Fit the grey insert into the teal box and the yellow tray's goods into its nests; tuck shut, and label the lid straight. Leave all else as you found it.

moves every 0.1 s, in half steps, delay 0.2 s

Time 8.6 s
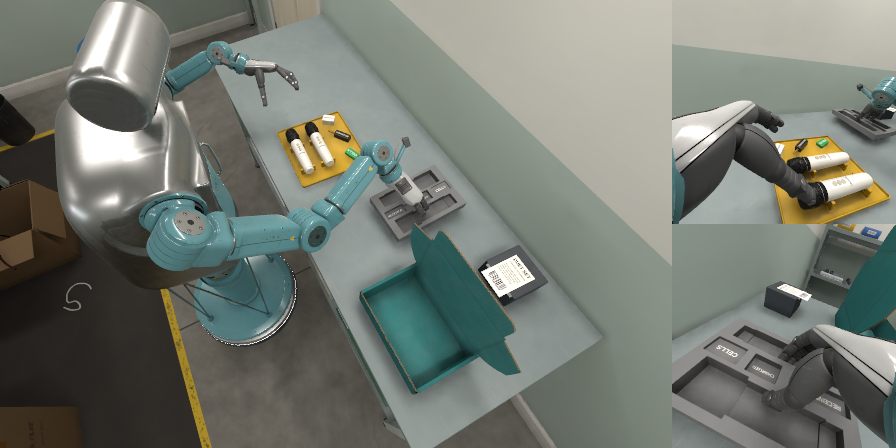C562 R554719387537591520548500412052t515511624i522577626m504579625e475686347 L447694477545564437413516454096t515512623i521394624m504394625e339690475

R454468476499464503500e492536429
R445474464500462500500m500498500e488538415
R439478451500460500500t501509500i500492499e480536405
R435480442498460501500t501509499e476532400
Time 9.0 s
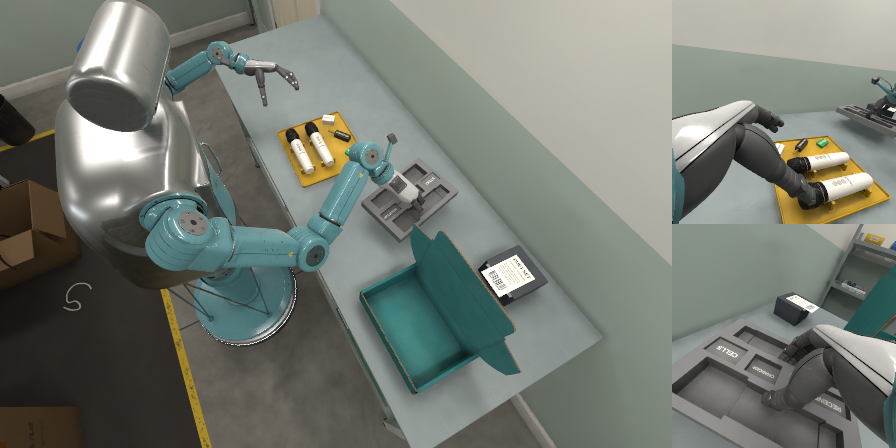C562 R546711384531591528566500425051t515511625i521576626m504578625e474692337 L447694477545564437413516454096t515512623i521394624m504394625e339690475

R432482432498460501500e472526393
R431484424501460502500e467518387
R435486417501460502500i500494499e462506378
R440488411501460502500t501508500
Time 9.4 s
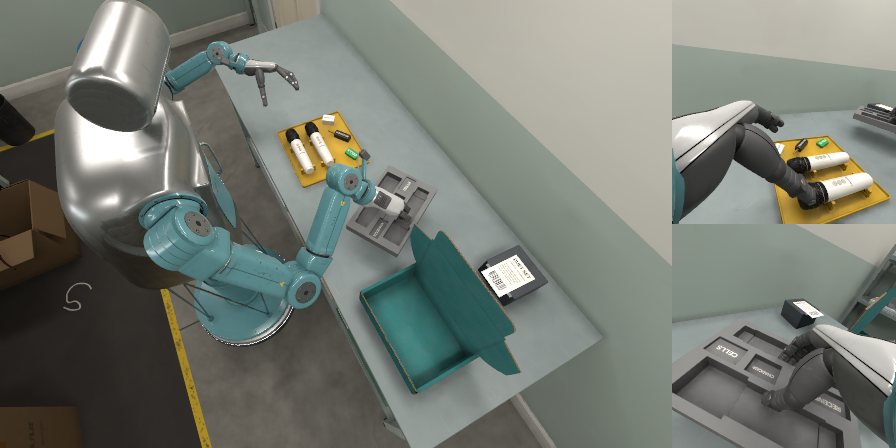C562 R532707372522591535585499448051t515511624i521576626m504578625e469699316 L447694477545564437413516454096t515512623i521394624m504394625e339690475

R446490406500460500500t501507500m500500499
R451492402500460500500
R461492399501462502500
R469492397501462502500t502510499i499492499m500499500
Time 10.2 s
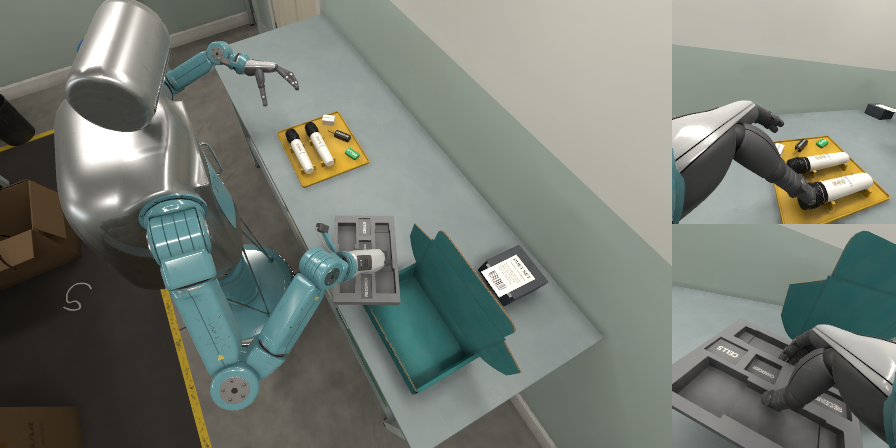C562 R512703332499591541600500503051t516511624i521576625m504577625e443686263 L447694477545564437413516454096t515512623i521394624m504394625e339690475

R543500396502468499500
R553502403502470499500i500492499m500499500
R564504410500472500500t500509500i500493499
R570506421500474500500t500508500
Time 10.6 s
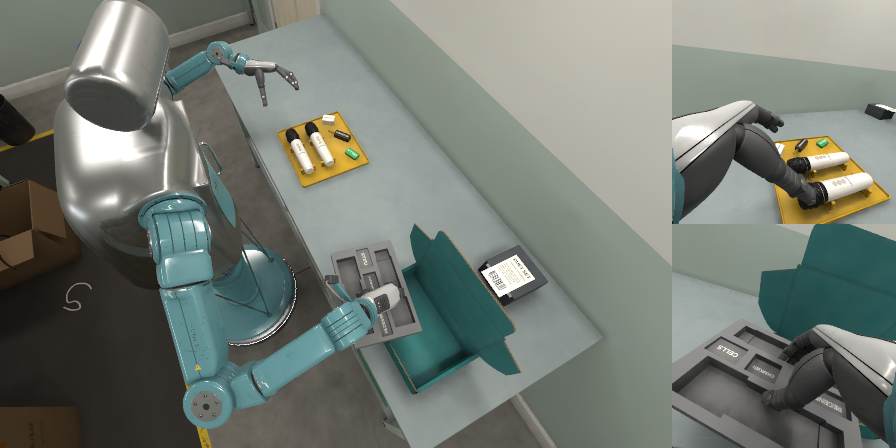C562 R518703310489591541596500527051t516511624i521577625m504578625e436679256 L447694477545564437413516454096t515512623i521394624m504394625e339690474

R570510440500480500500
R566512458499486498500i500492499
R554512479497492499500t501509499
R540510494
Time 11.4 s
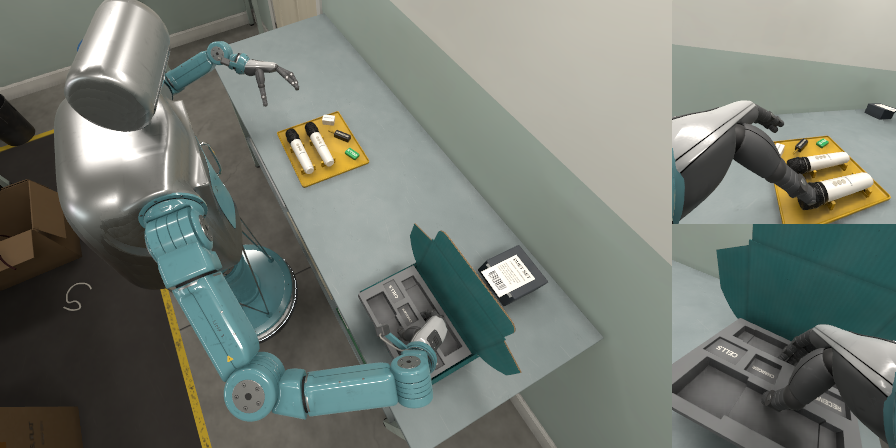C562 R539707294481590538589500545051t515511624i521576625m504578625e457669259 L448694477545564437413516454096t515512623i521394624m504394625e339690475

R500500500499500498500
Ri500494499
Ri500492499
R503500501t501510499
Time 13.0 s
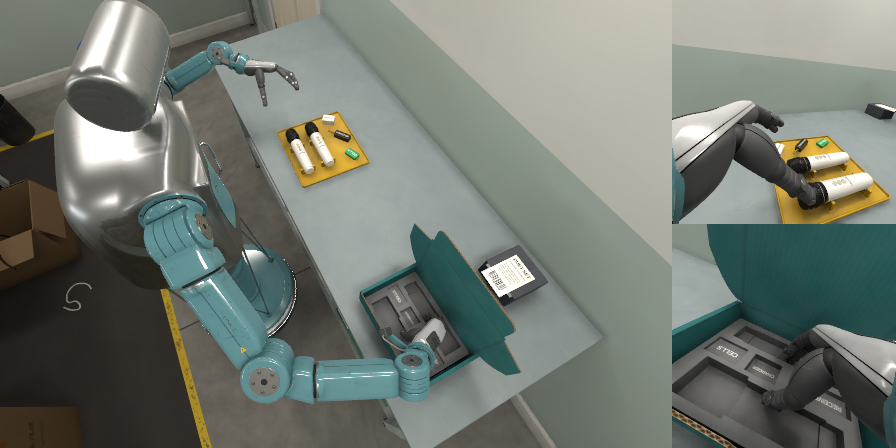C562 R544725296483591537589498545051t515511624i521577625m505578625e460677266 L447694477545564437413516454096t515512623i521394624m504394625e339690474

R500504500t502510499
Rt501510499m500499500
Ri500492499
hold
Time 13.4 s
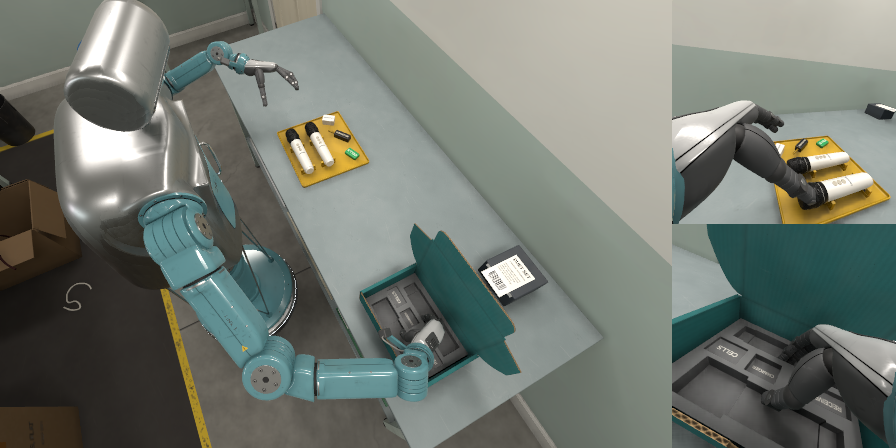C562 R544727296484591537589498545051t516511624i521576626m504578625e461679268 L447694477545564437413516454096t515512623i521394624m504394625e339690474

Rt500506500i500495499
Rt500502500i500498500m500499500
Rt500499500i500501500m500501500
Rt500499500i500501500m500502500
Rt500498500i500502500m500503500
Rt500498500i500502500m500503500
R500502500t500495500i500507500m500508500
Rt500496500i500508500m500510501
Rt500498500m500510501
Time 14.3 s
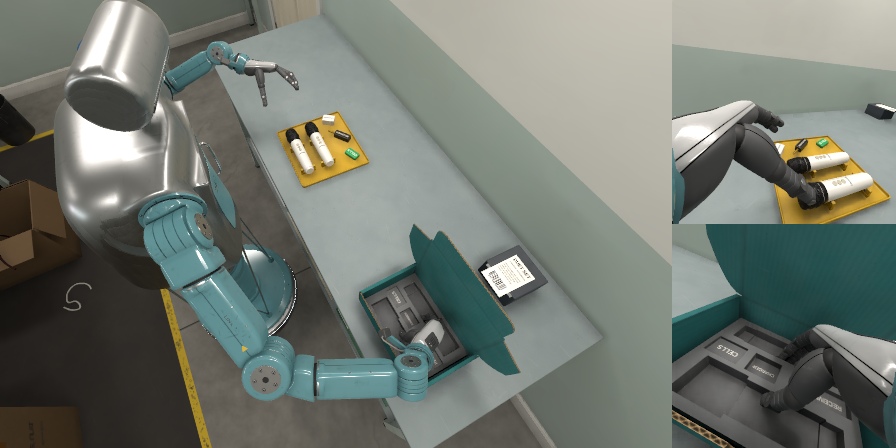C562 R544728296484591537589498545056t516508624i521580626m504580625e460679268 L447694477545564437413516454096t515512623i521394624m504394625e339690474

Rm500508501
Rt500501500
R500496500m499504500
R500490500
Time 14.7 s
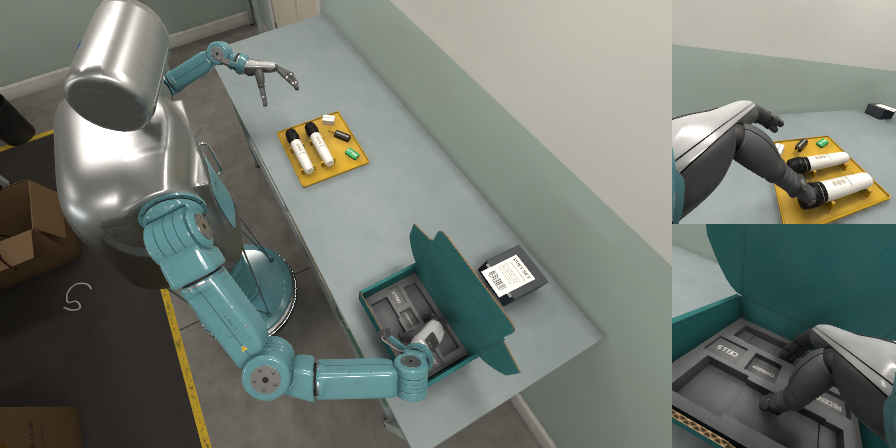C562 R544727296484591537589498545068t516505624i521587626m505589625e460679268 L447694477545564437413516454096t515512623i521394624m504394625e339690474

R500476500m499499500
R500462500m500496500
R500446500
R503434501
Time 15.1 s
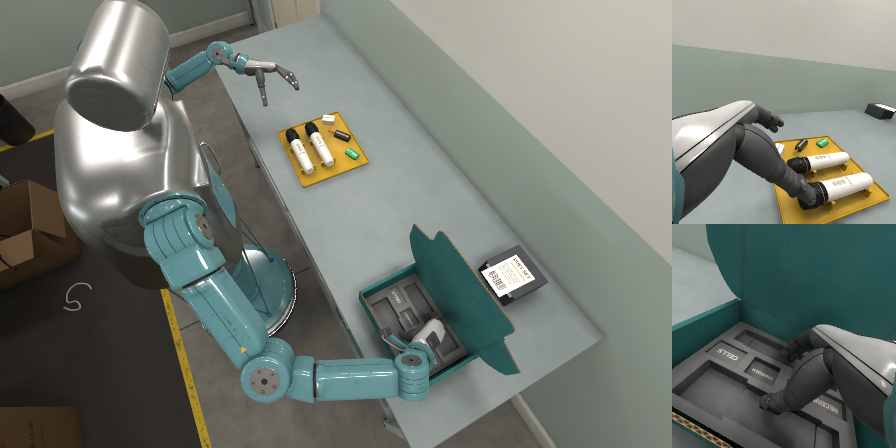C562 R544724296483591537589498545068t516506624i521587626m503591625e460678267 L447694477545564437413516454096t515512623i521394624m504394625e339690474

R500432500
R500436500m500499500
R500452500
R500468500
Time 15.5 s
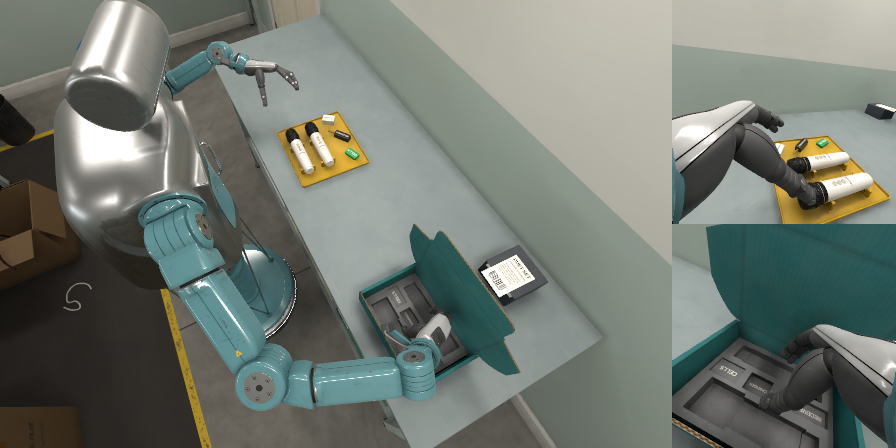C562 R544711296484592537589498545066t516506624i521587626m504588625e460673263 L447694477545564437413516454096t515512623i521394624m504394625e339690474

R500484500
hold
hold
hold
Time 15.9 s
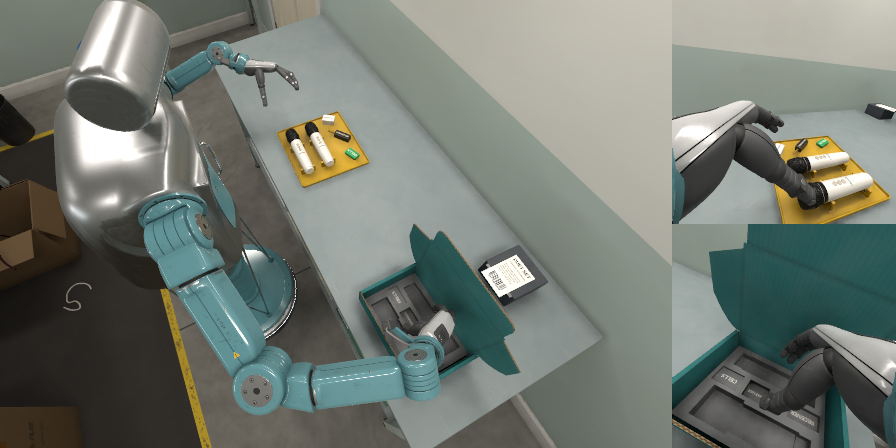C562 R544705296483591537589498545066t516506624i521587626m504588625e460670262 L447694477545564437413516454096t515512623i521394624m504394625e339690474

Rt500499500i500501500m500499500
Rt499496500i498506500m500487496
Rt499489500i496512500m501466480
Rt500485499i495515498m502462462
Rt500486499i496511498m502473460
hold
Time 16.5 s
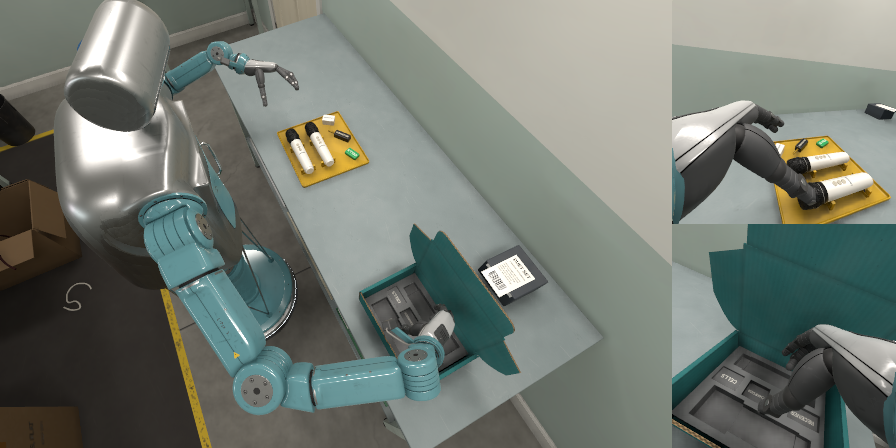C562 R544705296483591537589498545066t515498625i518597626m504561612e460670262 L447694477545564437413516454096t515512623i521394624m504394625e339690474

hold
Rm500499494
Rm500500495
R496500508t500505501i499495501e498494494
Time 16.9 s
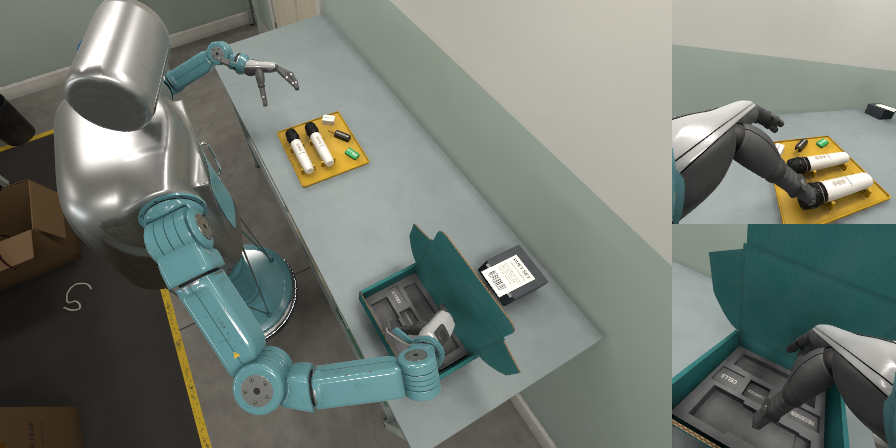C562 R544705296483591537589498545071t515488623i515605624m506543579e460670262 L447694477545564437413516454096t515512623i521394624m504394625e339690474

R489500517501498502500t500511502i499490502
R478500533501496502500t500512501i500488501
R466502554503496501500t500513500i500487500
R457502572503494501500t500510500i500490500
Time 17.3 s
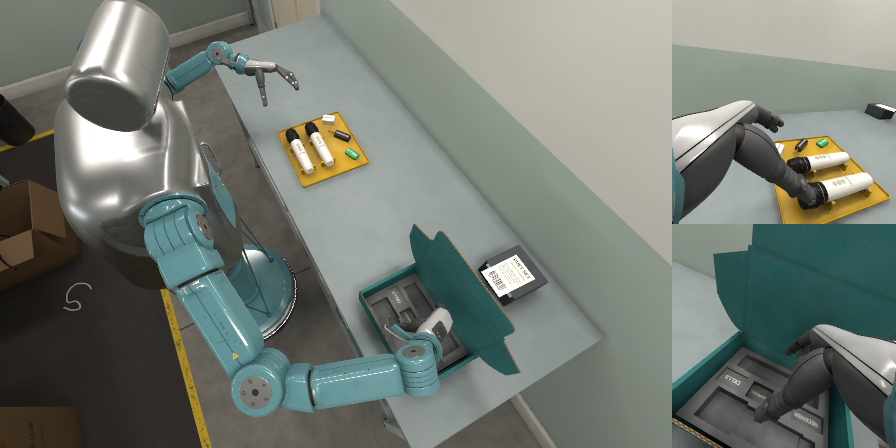C562 R542705298482591537589498546060t515495625i515597626m506543574e460669261 L447694477545564437413516454096t515512623i521394624m504394625e339690475

R451502585503492501500t500511500i500489500
R450502594503492501500t500503500i500499500
R452502599503492503500t501509500i501492500m500500499
R454502600503492503500t500501500i500498500m500501500
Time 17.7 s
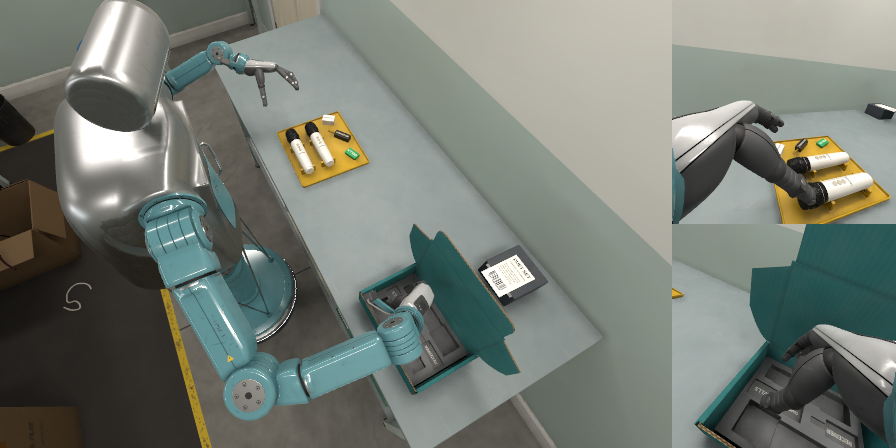C562 R533706314480591537587498550039t515509625i515583626m506543574e456671259 L447694477545564437413516454096t515512623i521394624m504394625e339690475

R457502602505492502500t500503500i500496500
R461502602505494502500t500503500i500498500
R464502603503494503500
R466502605503492503500i500496499
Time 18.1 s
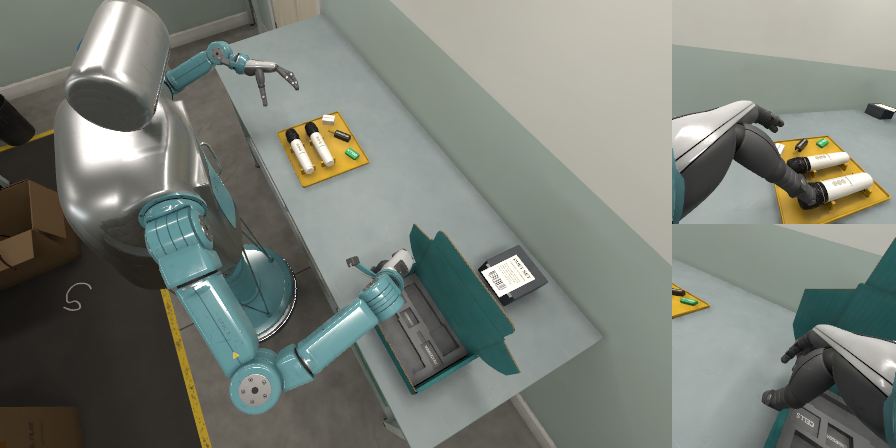C562 R524706335476589538584499555034t515513625i515579626m506544574e456674262 L447694477545564437413516454096t515512623i521394624m504394625e339690475

R468504604503492501500t501515498i502483497m500500498
R469504606503492501500t500501500i499500500m500499500
R471504607503492503500i499505501
R473502607503492503500m500500501
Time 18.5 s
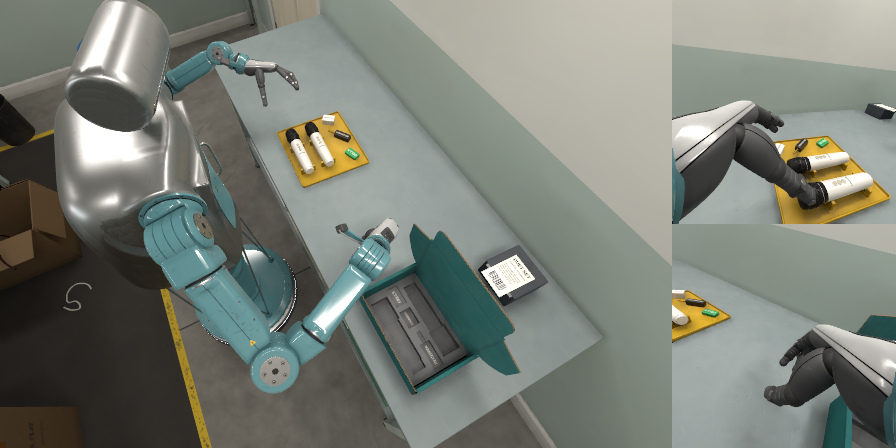C562 R517707357473589538581499559019t516522624i516569624m506544573e462681270 L447694477545564437413516454096t515512623i521394624m504394625e339690475

R476504608503494501500
R478504607503494501500
R480504608505492502500
R482504608503492503500
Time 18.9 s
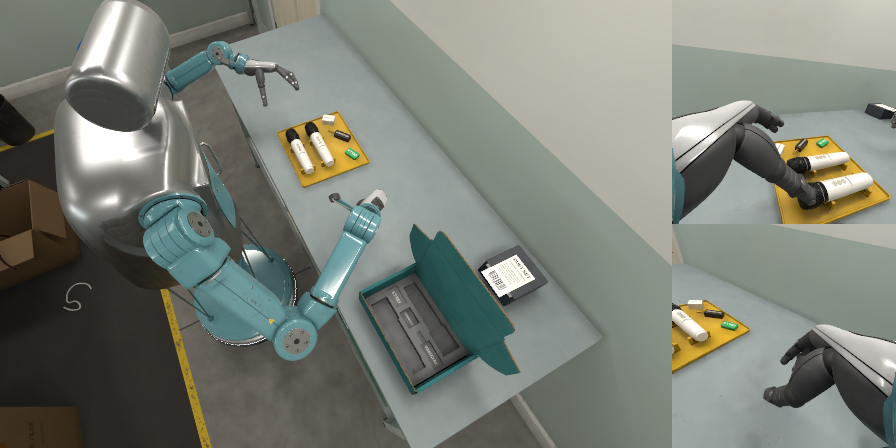C562 R511708380469587538578500563028t515517625i515577626m506544574e469688286 L447694477545564437413516454096t515512623i521394624m504394625e339690475

R484504607503494501500
R487502608503494501500
R489504610503494501500
R492504611503494501500
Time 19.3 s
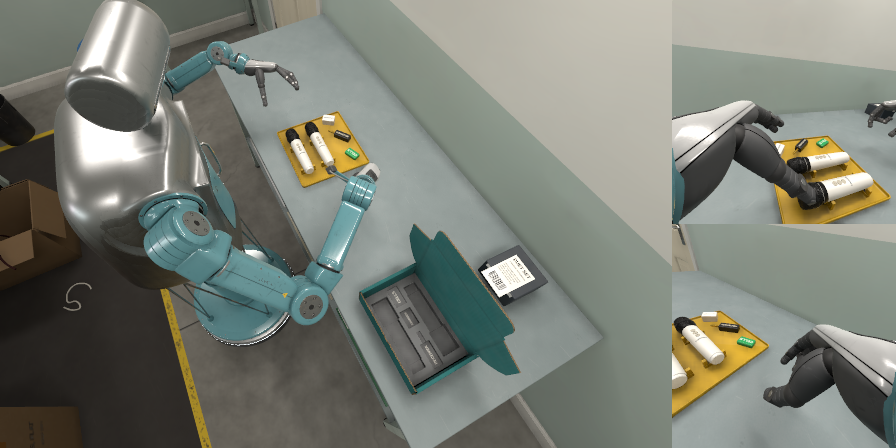C562 R508708402466586538574500567029t515517625i515577626m506544574e474693305 L447694477545564437413516454096t515512623i521394624m504394625e339690475

R494504610503494501500
R499506606503494501500
R501510601503494501500
R502518586503494501500
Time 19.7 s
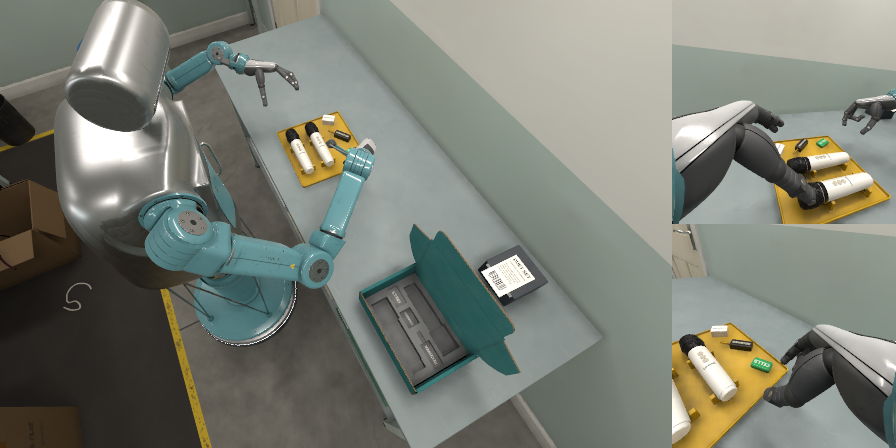C562 R506709425462585537571500571029t515517625i515577626m506544574e477691325 L447694477545564437413516454096t515512623i521394624m504394625e339690475

R504528566
R504534543
R503534520502500499500
R500528506
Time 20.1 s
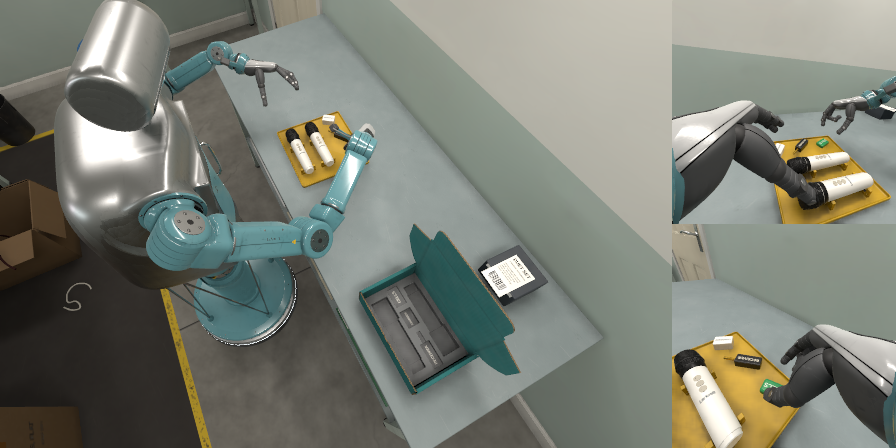C562 R507714442460584536568501573029t515517625i515577626m506544574e476687342 L447694477545564437413516454096t515512623i521394624m504394625e339690475

R500520500
hold
hold
hold
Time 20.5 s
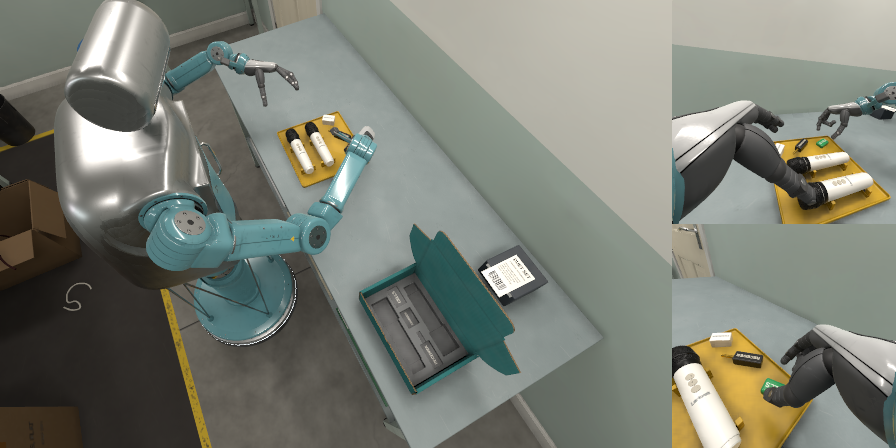C562 R507718444460584537568500574029t515517625i515577626m506544574e475687345 L447694477545564437413516454096t515512623i521394624m504394625e339690475

R500506500
R500514500
R500522500
R499526498
R499532498
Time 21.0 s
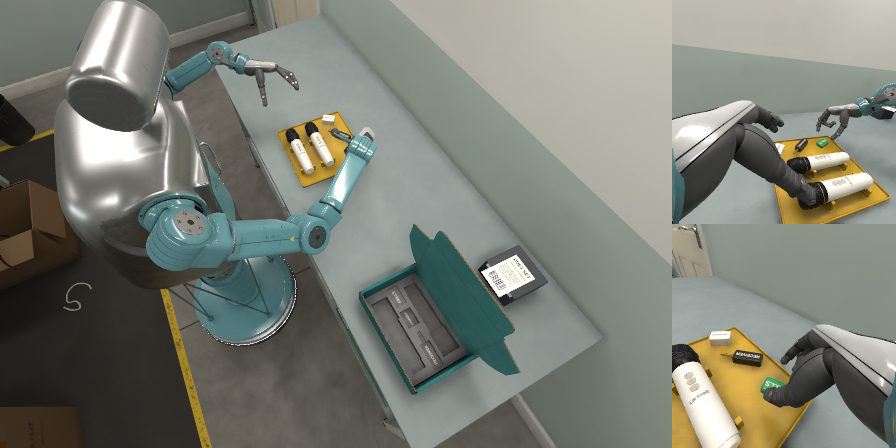C562 R507720444460584537568500573029t515517625i515577626m506544574e474688345 L447694477545564437413516454096t515512623i521394624m504394625e339690475

R500536500
R500532500
R502526499
R502518499
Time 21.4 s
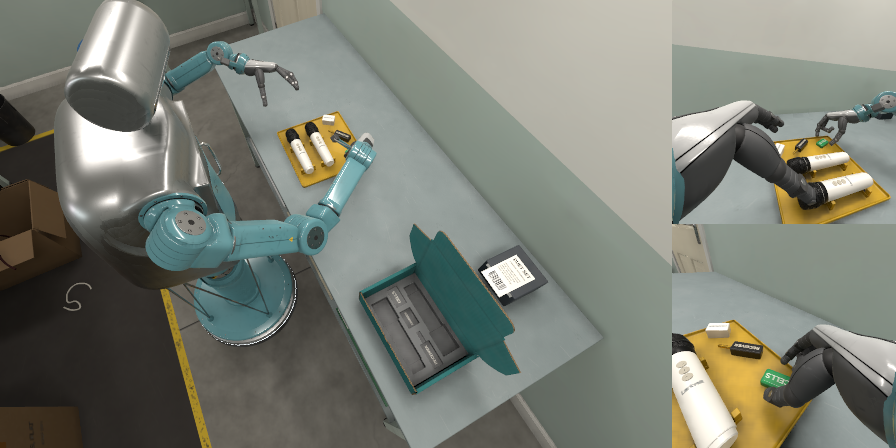C562 R507726444460584537568500573029t515517625i515577626m506544574e473689345 L447694477545564437413516454096t515512623i521394624m504394625e339690475

R500512500
hold
hold
Lm500501500
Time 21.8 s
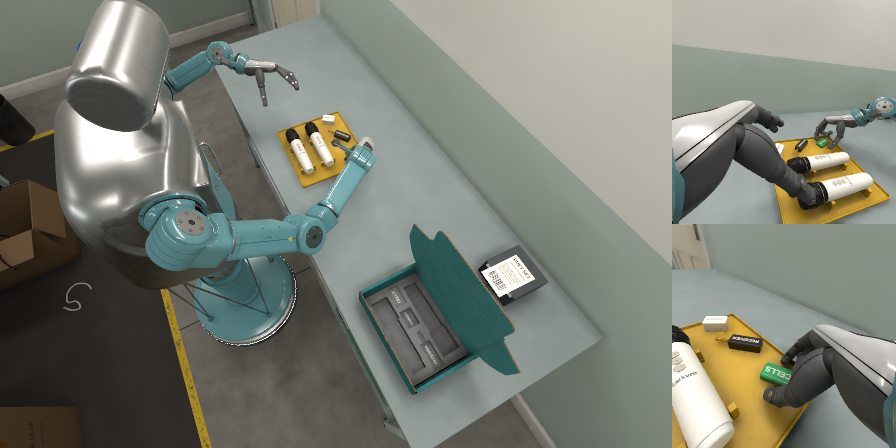C562 R507730444460584537568500573029t516516625i515577626m506544574e472690346 L447694477545564437413516454096t515512623i521394624m504394625e339690475

Li498500500m500515500
Rt499500500 Li496500500m500547485
Li495500500m501554465
Ri500501500 Lm502540454
Li498500500m502516466
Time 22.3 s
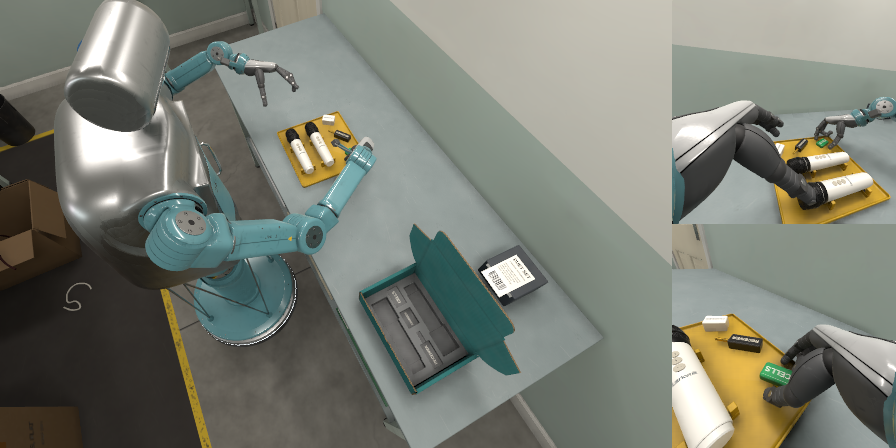C562 R507730444460584537568500574029t516516625i515577626m506544574e472690346 L447694477545564437413516454091t515512623i519395624m504416623e339690475

Rt499500499
Lm500501494
hold
Rt499506500i500494500 Lt500495501i500505501
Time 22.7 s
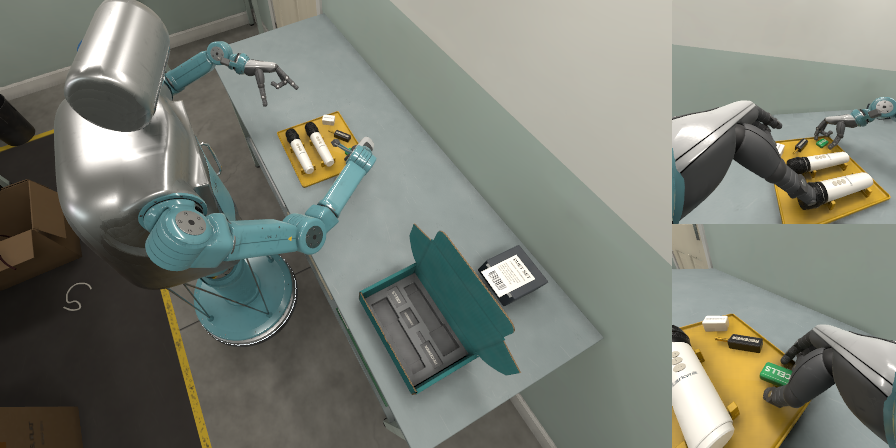C562 R507730444460584537568500574029t516516624i515577626m506544574e472690346 L447694477545564437413516454072t515512623i516395624m506456576e339690475

Rt500511501i500489500 Lt500489501i500511501
Rt500508501i500492500 Lt500488501i500512501
Rt500514498i501486497m500500499 Lt500487500i500512500
Rt502529491i504474491m500500497 Lt500488500i500513500
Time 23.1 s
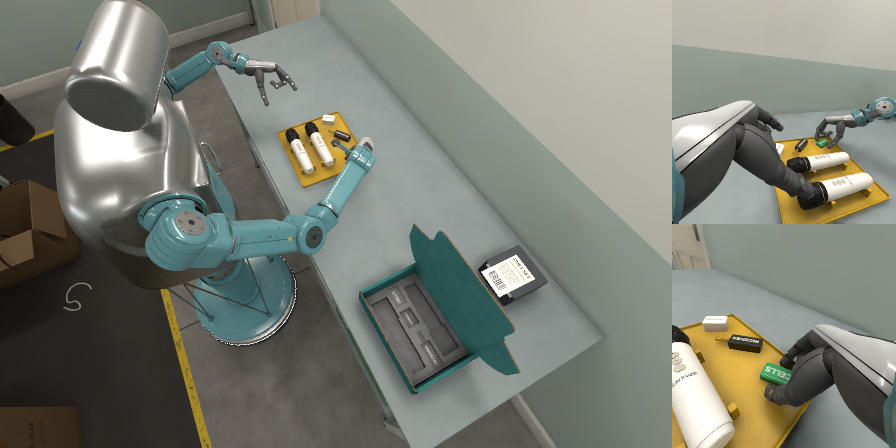C562 R507730444460584537568500573022t516521625i515571626m506544574e472690346 L447694477545564437413516454059t515504624i516404625m506456574e339690475

Rt502535487i505469487m500500497 Lt500498500i500502500
Rt501525492i503478492m500500497 Lt500489500i500511500m501500499
Rt501522493i503480493m500500497 Lt500498500i500503500m501500500
Rt501521494i503481494m500500497 Lt500496500i500503500
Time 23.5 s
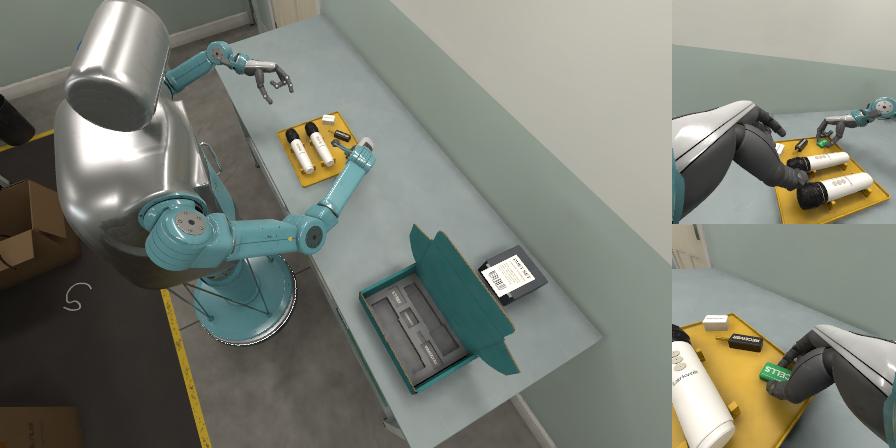C562 R507730444460584537568500574012t517527624i516564624m506544571e472690346 L447694477545564437413516454043t515494624i516414625m506456574e339690475

Rt500518495i502484495m500500497 Lt500493499i500507499
Rt500516496i501486496m500500497 Lt501483498i501517498m500500497
Rt500513496i501488496m500500497 Lt500499500i500499500m499500500
R500500500t500512497i501489497m500500497 L507500495501500504500t500506501i500491501
